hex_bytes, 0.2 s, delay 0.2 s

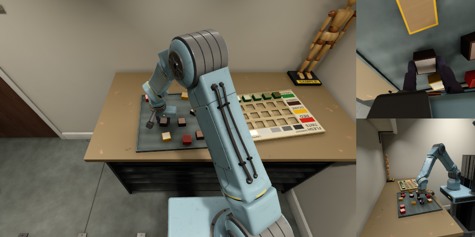R -85 625 494, 0 100 0, 100 0 -8, 35. Base. Camera 662, 0 78 63, 100 0 0

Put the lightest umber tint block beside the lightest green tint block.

88E9C273F7FB8077D1FE9800800800
